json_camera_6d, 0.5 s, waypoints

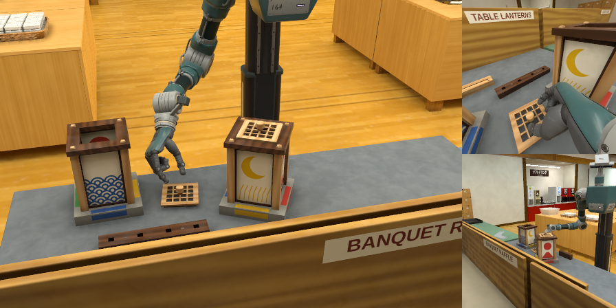R -160 58 1334, 45 89 0, -68 35 -64, 28, tips 15 17 125, 15 76 125, 6 43 74, -10 40 66, -21 39 60. Base. Camera 800, 0 -86 -51
{"arm": {"position": [-0.160, 0.058, 1.334], "rotation": [0.575, -0.289, -0.765, -0.680, 0.351, -0.644], "gripper": 0.028, "thumb": [0.015, 0.017, 0.125], "index": [0.015, 0.076, 0.125], "middle": [0.006, 0.043, 0.074], "ring": [-0.010, 0.040, 0.066], "little": [-0.021, 0.039, 0.060]}, "base": [0.000, 0.000, 0.000]}

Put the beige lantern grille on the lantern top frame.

{"arm": {"position": [-0.148, 0.086, 1.337], "rotation": [0.575, -0.290, -0.765, -0.680, 0.351, -0.644], "gripper": 0.016, "thumb": [0.015, 0.024, 0.124], "index": [0.015, 0.069, 0.125], "middle": [0.006, 0.043, 0.073], "ring": [-0.010, 0.040, 0.065], "little": [-0.021, 0.039, 0.059]}, "base": [0.000, 0.000, 0.000]}
